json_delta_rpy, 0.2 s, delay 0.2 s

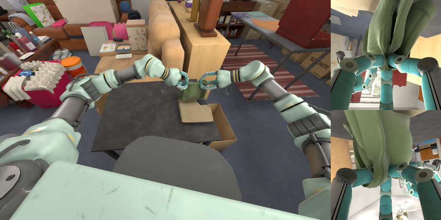R 628 -94 151, 18 83 -53, -65 51 57, 3, tips 0 -9 144, 7 5 143, -10 5 143. L 605 -5 151, 39 -68 -62, 43 73 -53, 2, tips 0 11 144, 7 -4 143, -8 -3 143. Base. Camera 100 14 563, 59 11 -80, 19 -98 0

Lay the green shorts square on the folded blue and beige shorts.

{"right": {"position": {"x": -13.9, "y": -3.6, "z": -3.2}, "grip": 0.08}, "left": {"position": {"x": -13.7, "y": -3.6, "z": -3.2}, "grip": 0.08}}
